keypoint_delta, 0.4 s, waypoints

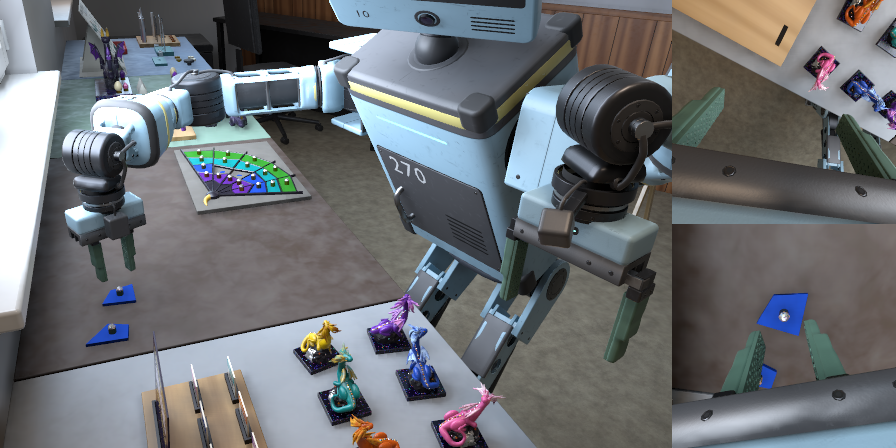R -361 525 822, 0 100 0, 69 0 72, 40. L 235 338 462, 0 100 0, -60 0 80, 110. Base. Camera 1388, 1 46 89, 100 -3 0

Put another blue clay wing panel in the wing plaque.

R500536503500500498500501498 B500500500
